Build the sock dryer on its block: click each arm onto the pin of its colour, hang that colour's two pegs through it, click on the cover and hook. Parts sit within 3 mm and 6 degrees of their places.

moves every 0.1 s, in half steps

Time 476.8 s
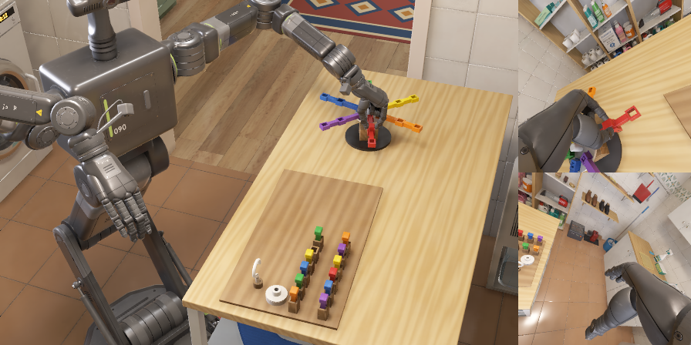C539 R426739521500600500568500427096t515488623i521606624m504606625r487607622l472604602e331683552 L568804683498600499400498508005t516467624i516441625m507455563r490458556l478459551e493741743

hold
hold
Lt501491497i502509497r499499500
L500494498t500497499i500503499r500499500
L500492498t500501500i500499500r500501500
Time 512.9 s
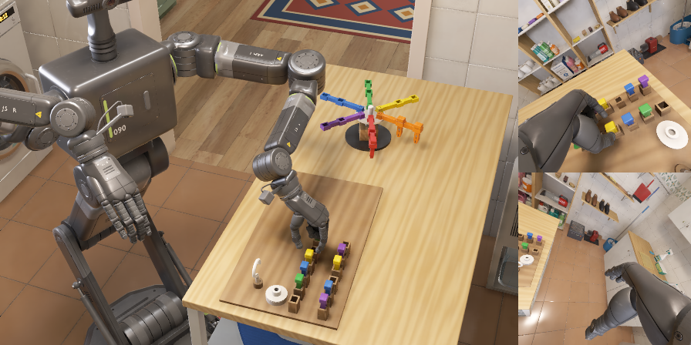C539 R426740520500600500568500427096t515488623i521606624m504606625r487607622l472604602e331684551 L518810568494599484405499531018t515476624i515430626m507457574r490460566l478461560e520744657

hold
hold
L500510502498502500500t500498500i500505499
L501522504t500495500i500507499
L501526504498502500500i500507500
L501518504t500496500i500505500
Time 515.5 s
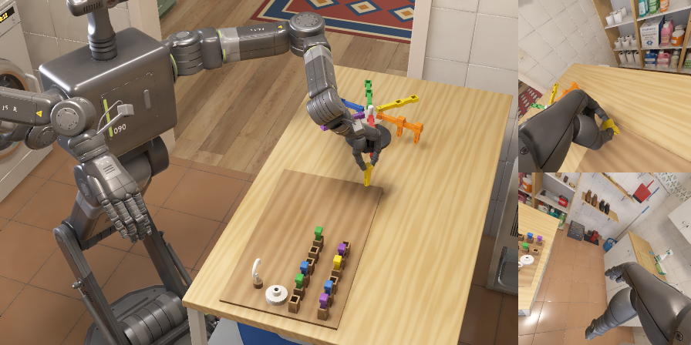C539 R426740521500600500568500427096t515488623i521606624m504606625r487607622l472604602e331683551 L560792627511598486419500441005t515468624i516441625m507455563r490459557l478459551e522737696

L566484631502430500500e489500542
L563484634500430498500e490500538
L557484635502432498500e490502536
L553482635502432500500e489500532
L549482638502434500500e490500528
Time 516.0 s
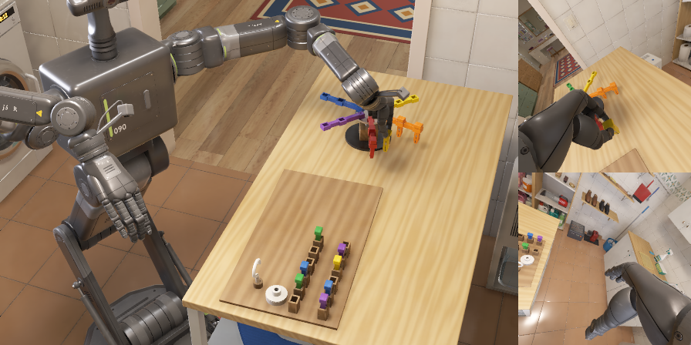C539 R426739521500600500568500427096t515488623i521606624m504606625r487607622l472604602e331683551 L575788658517598494464501407005t515468624i516441625m507455563r490458556l478458551e519737705

L547482636500436500500e490498526
L543482641500438500500
L539482638502440500500
L535484636502444500500
L531484629502450498500
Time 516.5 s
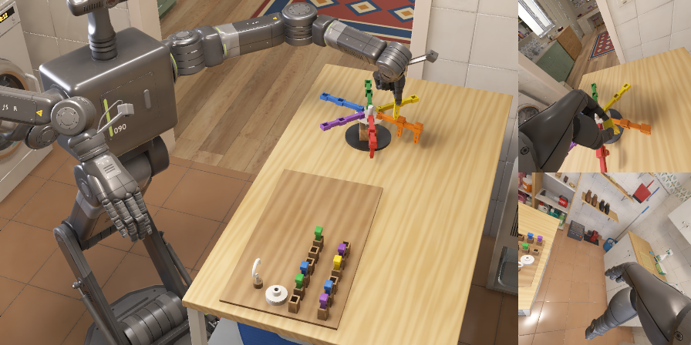C539 R426739521500600500568500427096t515488623i521606624m504606625r487607622l472604602e331683551 L586785691517599503513501401005t515468624i516441625m507455563r490458556l478458551e517737710

L527486617502458498500
L523488602502466500500
L518494584502472500500
L513502569502478500500
L507514545
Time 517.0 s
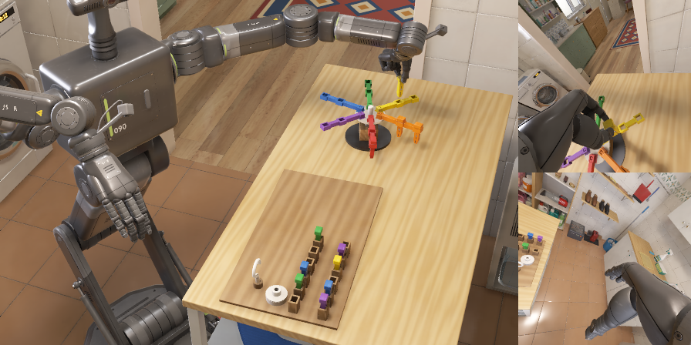C539 R426739521500600500568500427096t515488623i521606624m504606625r487607622l472604602e331683551 L591783714515599507538501408005t515468624i516441625m507455563r490458556l478458551e518737708

L504522524502494498500
L501518508
hold
hold
hold
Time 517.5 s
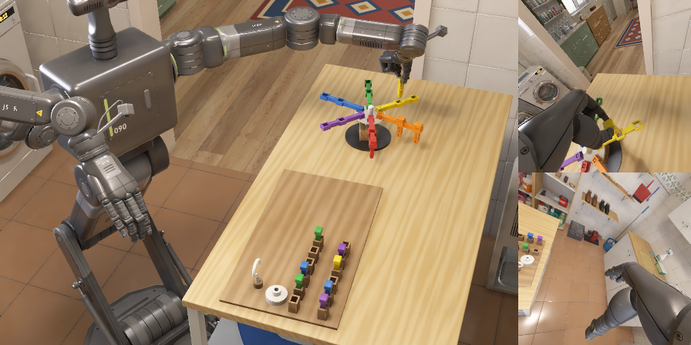C539 R426739521500600500568500427096t515488623i521606624m504606625r487607622l472604602e331683551 L593787718516598509542501409005t515468624i516441625m507455563r490458556l478458551e519739707

hold
hold
L495496497
hold
hold
hold
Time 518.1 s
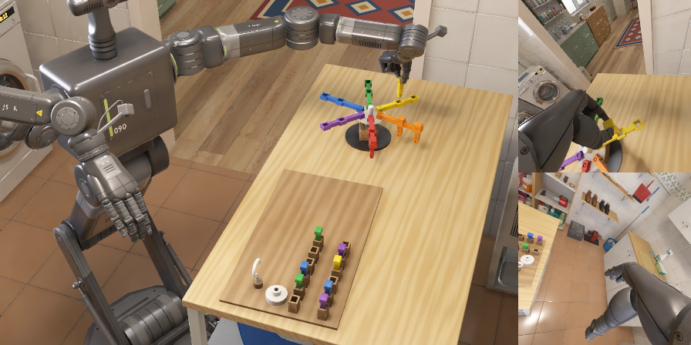C539 R426739521500600500568500427096t515488623i521606624m504606625r487607622l472604602e331683551 L592787718516598509542501409005t515468624i516441625m507455563r490458556l478458551e519739707

L500504498500498502500
L502512498
L502518498502498502500
L500520498
L498524498
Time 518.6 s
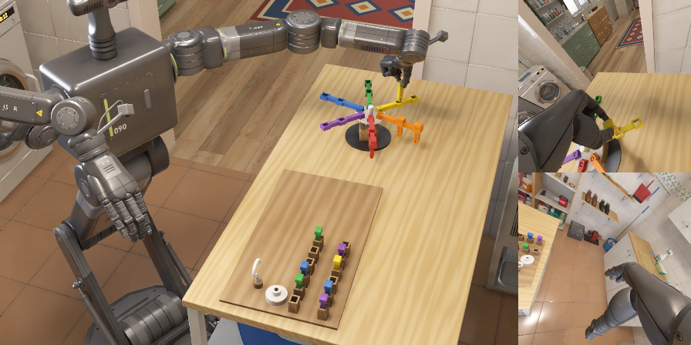C539 R426740521500600500568500427096t515488623i521606624m504606625r487607622l472604602e331683551 L593791718514598510543503410005t515468624i516441625m507455563r490458556l478458551e519740704

L496530501
L496540501e500508498
L496546501
L496544501
L496538501
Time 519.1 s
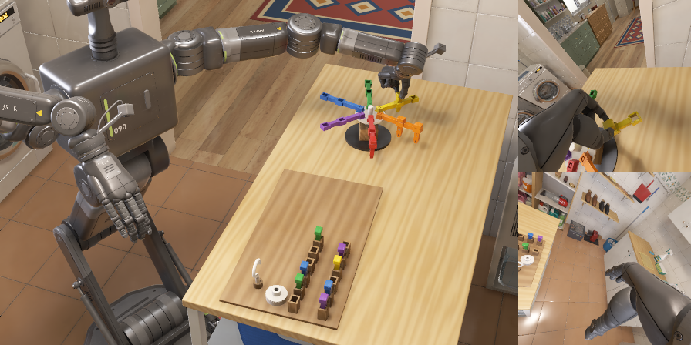C539 R426739521500600500568500427096t515488623i521606624m504606625r487607622l472604602e331683551 L592801718514598510543503410005t515468624i516441625m507455563r490458556l478458551e520743704

L498526500
L498516498
L498506498
hold
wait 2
Lt501494498i501506498
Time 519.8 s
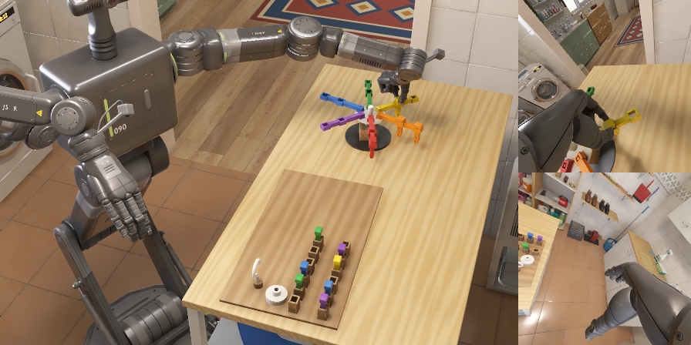C539 R426739521500600500568500427096t515488623i521606624m504606625r487607622l472604602e331683551 L592805718515598510543503410005t515468624i516441625m507455563r490458556l478458551e520745703

L498494500t501500500i500501500
L498492500t500501500i500499500
L498486500t500501500i500498500
L497472496t500502500i500498500
L494458491500502500500t500503500i500497500
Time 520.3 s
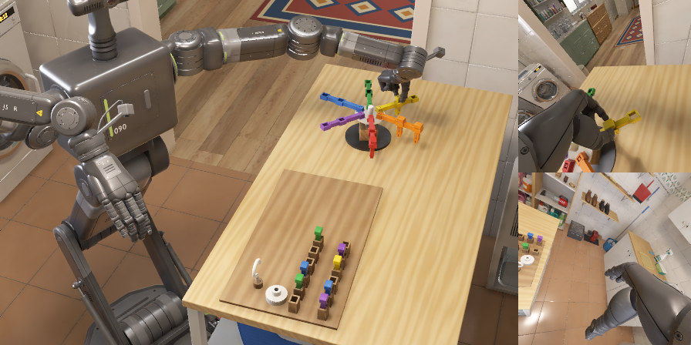C539 R426739521500600500568500427096t515488623i521606624m504606625r487607622l472604602e331683551 L592802718515598510543503410009t516470624i516439626m507455563r490458556l478458551e520744704

L484456464498510502500t499507500i499492500m500502503r500500503l500501503
L473464437497520505500t499505500m500502504r500501504
L464482403497532507500t500503500m500501507r500502508l501502506
L456496384497540509500m499500506l501501503
L452504366498550511500
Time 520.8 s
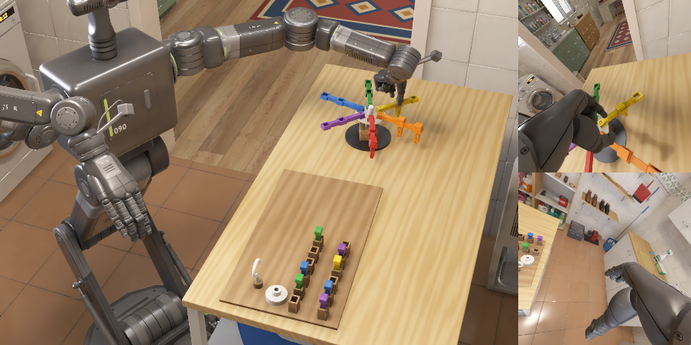C539 R426739521500600500568500427096t515488623i521606624m504606625r487607622l472604602e331683551 L587796705513599506529502404017t515476624i515431626m507457569r490460562l478460555e518741710

L449506360498554512500r500500502l500500502e503494493
L450506356498560514500m500500502r500500502e509492478
L448506357499562516500m500500502e513494465
L448506357501566516500m500500502l500500502e517498455
L448506357503568516500m500499502e516498449
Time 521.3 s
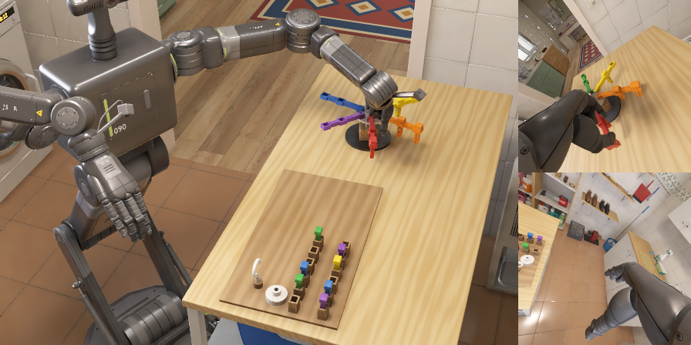C539 R426739521500600500568500427096t515488623i521606624m504606625r487607622l472604602e331683551 L574798669503600502478502402018t515476624i515430626m506457573r490460566l478460558e519740705

L450506356505570515500e518498436
L448506357505570515500l501501501e517496430
L448506355507570515500
L448506355508570513500
L448506355510570513500
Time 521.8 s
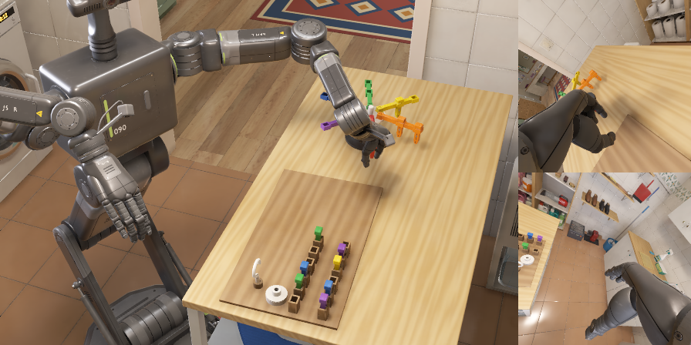C539 R426740521500600500568500427096t515488623i521606624m504606625r487607622l472604602e331684552 L562800635493599509428501430018t515476624i515430626m506457574r490460566l479461560e523739688

L446508355512570510500
L446508355513570508500e497498395
L446508355513568506500e490496390
L446506357513564504500e482492393
L444506357513562504500
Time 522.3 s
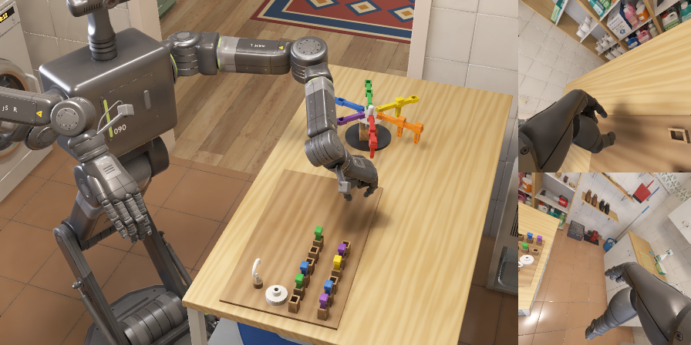C539 R426740520500600500568500427096t515488623i521606624m504606625r487607622l472604602e331683551 L549802602495597523402500479018t515476624i515430626m506457574r490460566l479461560e522739663

L445506361511558502500
L448506369510552500500
L454506382508544499500
L458506395508538499500e458506416
Re500502500 L468512416506530499500e460504432
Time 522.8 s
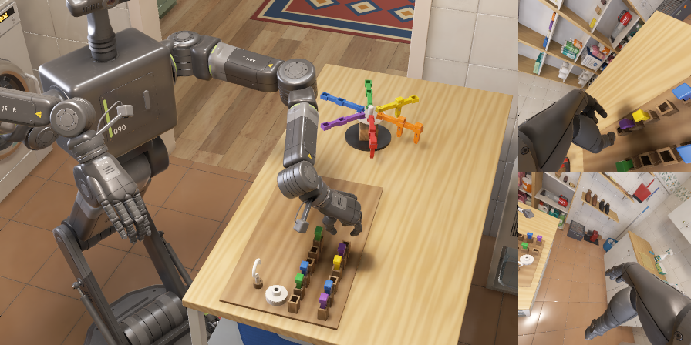C539 R426740520500600500568500427096t515488623i521606624m504606625r487607622l472604602e331684552 L538804571506594532402500520018t515476624i515430626m506457574r490460566l479461560e513741639

L473516436504522499500
L483520458500514500500
L491530479
L499522496
L500508502500500498500
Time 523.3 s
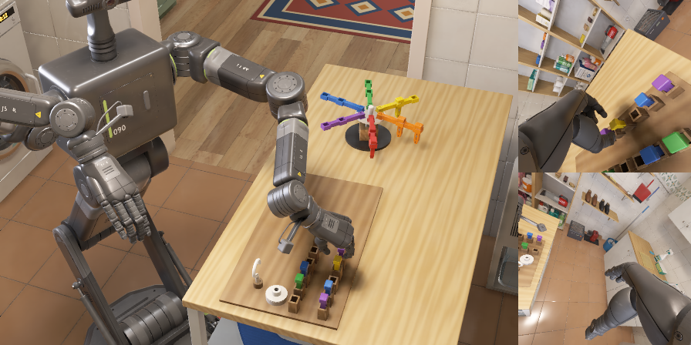C539 R426740520500600500568500427096t515488623i521606624m504606625r487607622l472604602e331683552 L534810561510594533405499530018t515476624i515430626m506457574r490460566l479461560e507744631

hold
hold
hold
hold
hold
L503498506
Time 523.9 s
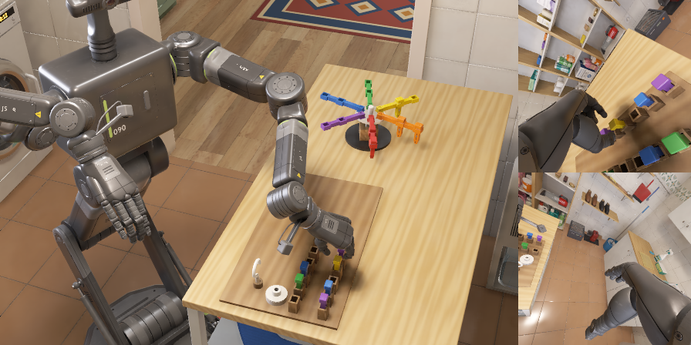C539 R426740520500600500568500427096t515488623i521606624m504606625r487607622l472604602e331683552 L534810561510594533405500530018t515476624i515430626m506457574r490460566l479461560e507744631

L503498508
hold
L501498504
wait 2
L500512502498502500500t500496500i500506500
L500524500t500495500
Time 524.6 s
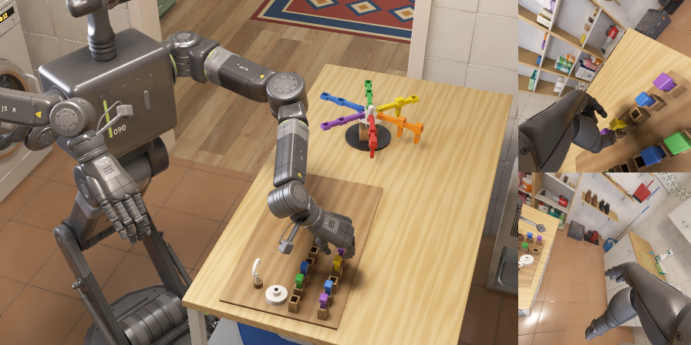C539 R426740520500600500568500427096t515488623i521606624m504606625r487607622l472604602e331683552 L535810562511594533405500531017t515475624i515431626m506457574r490460566l479461560e507744631

L500526502i501507500
L500516500t500496500i501507500
Lt500496500i501507500
Lt500496500i501507500
Lt499500500i500503499
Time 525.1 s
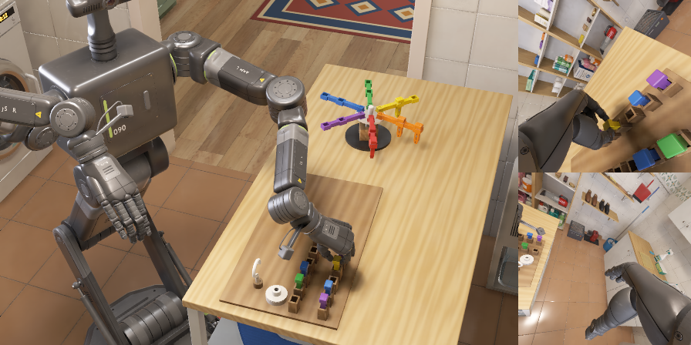C539 R426740520500600500568500427096t515488623i521606624m504606625r487607622l472604602e331683552 L535815562511594533405500531007t515470624i516440626m506456574r490460566l479461560e507747631

L499494504t500495498i500507497m500500499r500500499l500500499
L499480504t501489497i501511496m500500497r500500497l500500497
L501458504t501486496i502512496l501500497
L501434504i502512496m500500497r500500497
L504418512t501486496i502513495m500500497r500500497l501499497e511450516
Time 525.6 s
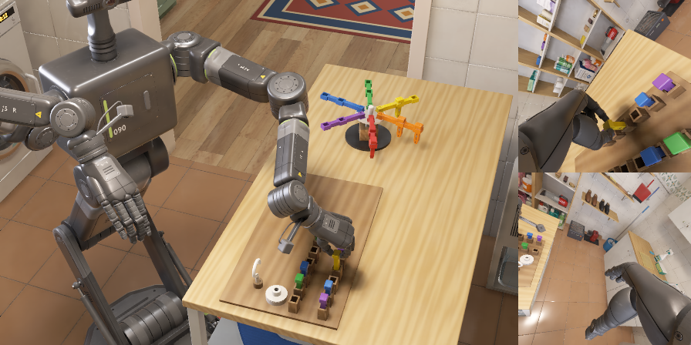C539 R426740520500600500568500427096t515488623i521606624m504606625r487607622l472604602e331683552 L535808562511594532405500531005t515469624i516442626m506456571r490460563l479461557e508744632

Re502500498 L515414540500504500500m500500497
L533422576500508500500t502487496m500500497r500500497l500500498
Re498510500 L547450612500512502500m500500497r500500497l500500498e558464620
L554460629500516502500e555468639
L555478637500518502500m500500497r500499498l500499498e544478647
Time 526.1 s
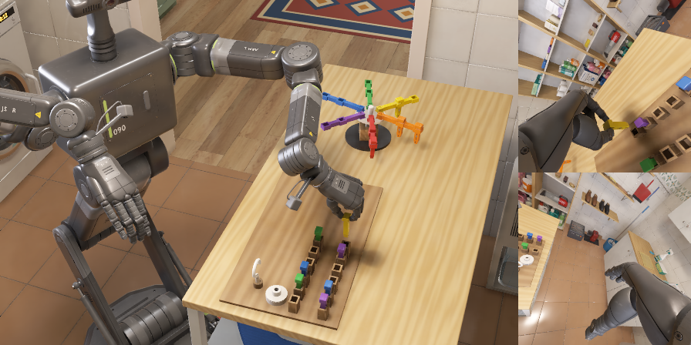C539 R426740520500600500568500427096t515488623i521606624m504606625r487607622l472604602e331683551 L542793579513594531408500538005t515469624i516443625m506456567r490460559l479460553e518733652

L555486637500518500500e533492649
L557490635500518500500i502512496m500500497r500499498e519498651
L557490635500518500500r500499499l500499499e505500653
L557492637500520502500e492508651
L555486637500520502500m500499499r499499499l500499499e480506647
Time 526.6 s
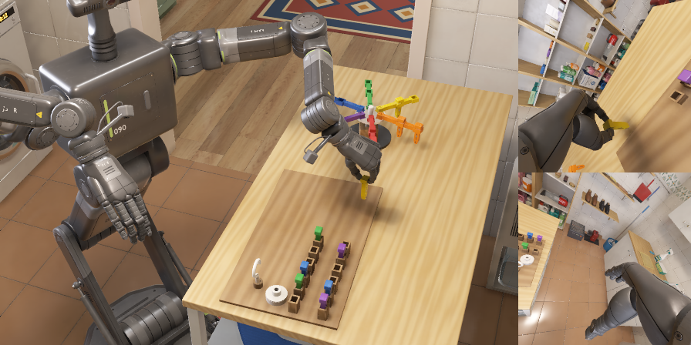C539 R426740520500600500568501427096t515488623i521606624m504606625r487607622l472604602e331684551 L556791611517594529414500552005t515469624i516442626m506456564r491459557l478459552e523732688

L555486637500522502500
L555488637502522500500
L555488635500522500500i502513495r500498499
L555488635500522500500
L555488637500522500500
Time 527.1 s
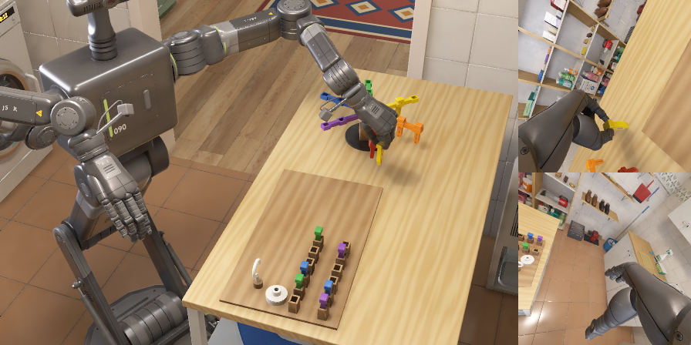C539 R426739521500600500568500427096t515488623i521606624m504606625r487607622l472604602e331684551 L570788643521594526425499566006t515469624i516442625m506455563r490457556l478458551e513737720

L557488635502522500500
L557488635502522500500
L557488635500522500500
L557488635500522500500
L557488635502520500500
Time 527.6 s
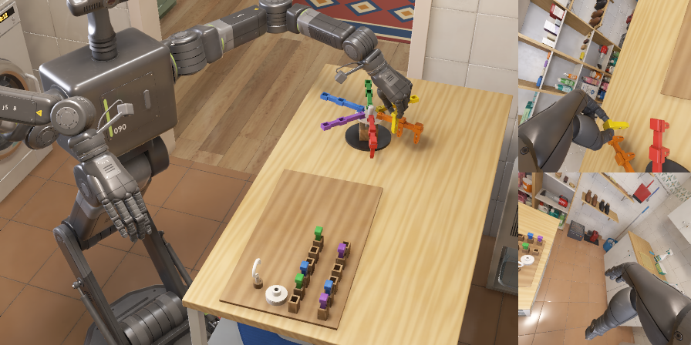C539 R426739521500600500568500427096t515488623i521606624m504606625r487607622l472604602e331684551 L584786674525594521438499578006t515469624i516442625m506455563r490457556l478458551e501741736

L554488633502520500500
L554488633502520500500
L553490627502520500500
L552490619502516500500
L546490608502514500500
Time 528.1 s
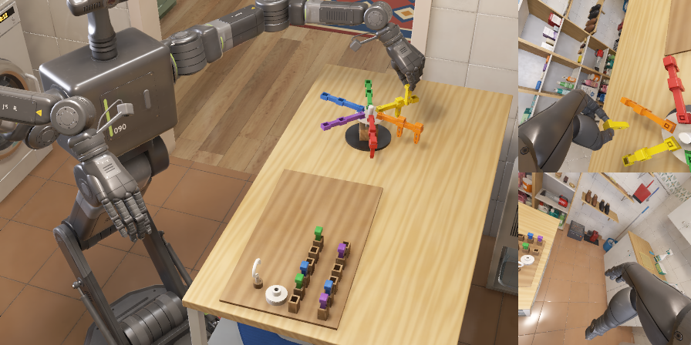C539 R426739521500600500568500427096t515488623i521606624m504606625r487607622l472604602e331684551 L596784702528594518449498586006t515469624i516442625m506455563r490457556l478458551e500741737

L540492593502512500500
L533500578502510500500
L527508563502508500500
L517518542
L508522523
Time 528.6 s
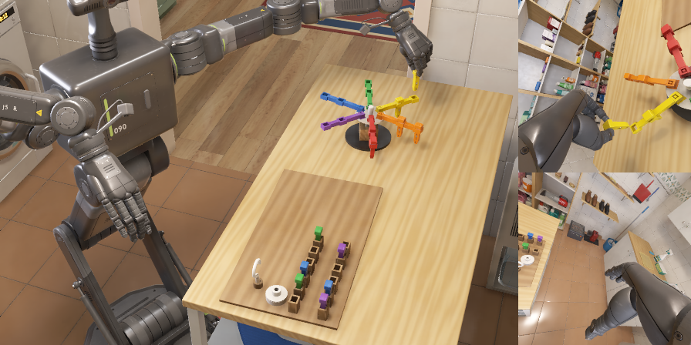C539 R426739521500600500568500427096t515488623i521606624m504606625r487607622l472604602e331684551 L605785723529594516457498590006t515469624i516442625m506455563r490457556l478458551e508739728

L503516508
L500506502
hold
hold
hold
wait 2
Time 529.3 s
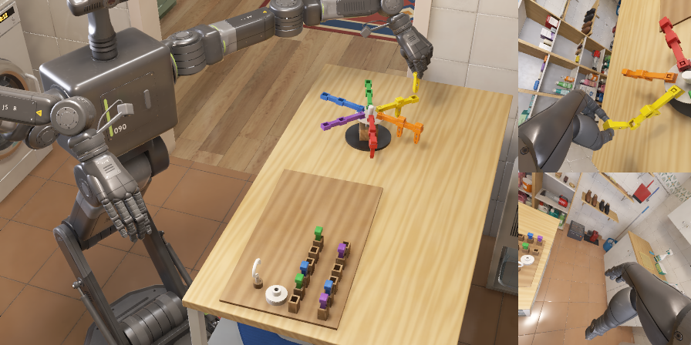C539 R426739521500600500568500427096t515488623i521606624m504606625r487607622l472604602e331684551 L606788724529594516457498590006t515469624i516442625m506455563r490457556l478458551e509739726

L495496495
L495496493
hold
L497498496
hold
hold
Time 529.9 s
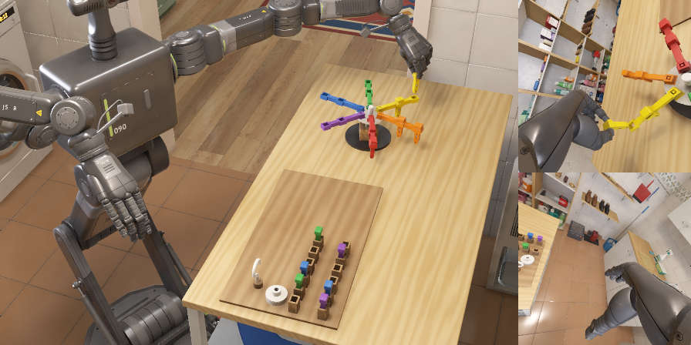C539 R426739521500600500568500427096t515488623i521606624m504606625r487607622l472604602e331684551 L605788723529594516457498590006t515469624i516442625m506455563r490457556l478458551e508739727

L497506496
L497514494502502500500
L497518496
L497520496
L498524498
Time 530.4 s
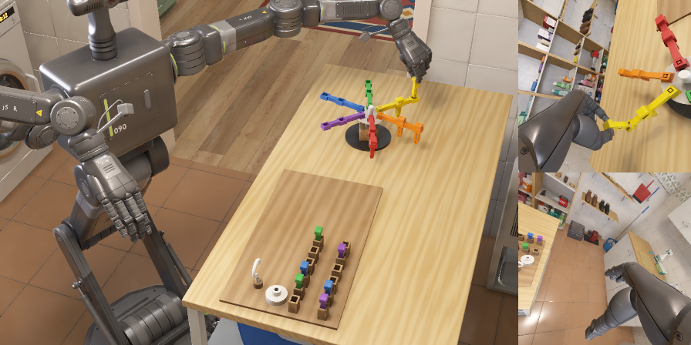C539 R426739521500600500568500427096t515488623i521606624m504606625r487607622l472604602e331684551 L605791723529594517458497591006t515469624i516442625m506455563r490457556l478458551e508740728

L498530498
L496538501
L496544501
L496546501
L498540498
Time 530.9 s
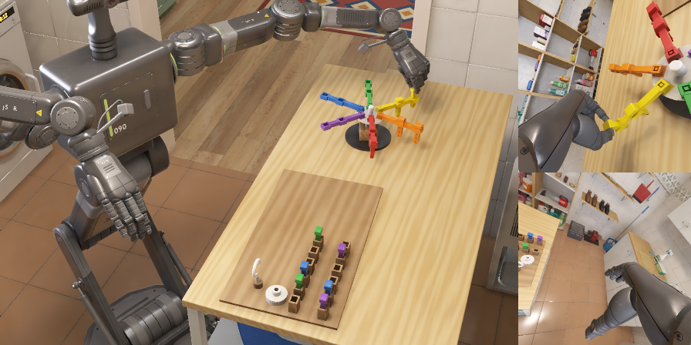C539 R426739521500600500568500427096t515488623i521606624m504606625r487607622l472604602e331684551 L605802724529594517458497590006t515469624i516442625m506455563r490457556l478458551e508742727

L498528498
L497516496
hold
hold
L498498498
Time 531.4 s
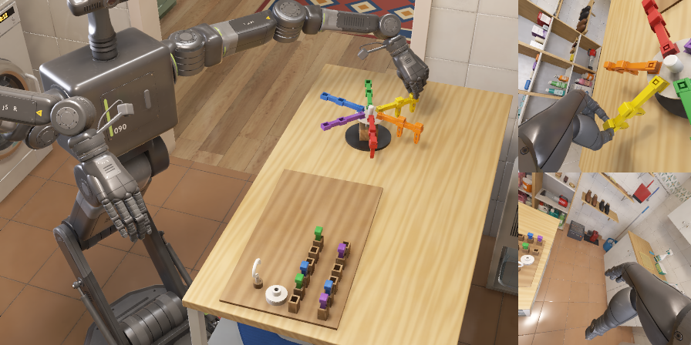C539 R426739521500600500568500427096t515488623i521606624m504606625r487607622l472604602e331684551 L605805723529594517458497591006t515469624i516442625m506455563r490457556l478458551e509743726

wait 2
L498496498t500494498i501506498
L498494498t499500500i500501500
L498490498t500501500i500499500
L498486498t500501500i500498500
L497472496t501502500i500498500
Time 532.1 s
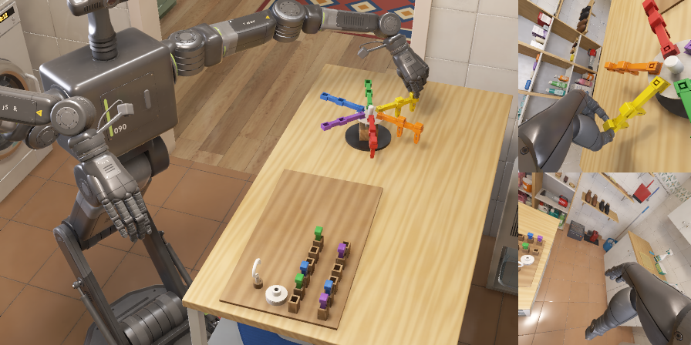C539 R426739521500600500568500427096t515488623i521606624m504606625r487607622l472604602e331684551 L604804724529594517458497591009t515471624i516440626m506455563r490457556l478458551e509743726

L495458493500502500500t501502500i500498500
L483450472500508500500t500507500i499491500m500502503r500502504l500501503
L470452450500518502500t499505500m500501503
L450466421498530502500t499502500m500501507r500502507l501502506
L439482401498540502500r500500504
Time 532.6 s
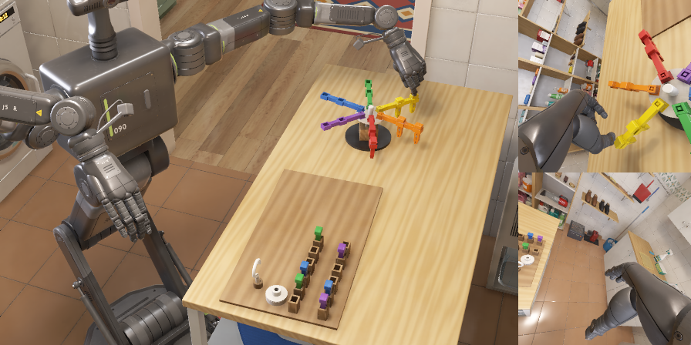C539 R426739521500600500568500427096t515488623i521606624m504606625r487607622l472604602e331684551 L600795715530594514467497594018t515477624i515431626m507456567r490459560l478460555e504741733

L430498384499550504500t500499500r500500504l500500503
L427504376499556504500m500500502r500500502l500500502
L426506372499562506500m500500502r500500502l500500502
L427506374497564507500m500500502r500500502
L426508372499568506500m500500502
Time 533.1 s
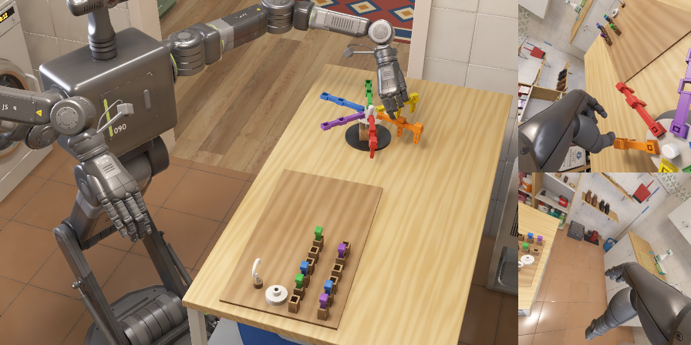C539 R426739521500600500568500427096t515488623i521606624m504606625r487607622l472604602e331684551 L583796687530595499512497599017t515476624i515430626m507457572r490459565l478461559e502741734

L427508374499568506500m500500502r500501501
L426506372501572506500
Re498500500 L426506372501572506500e545496440
L426506372501572506500
L428504372503572506500
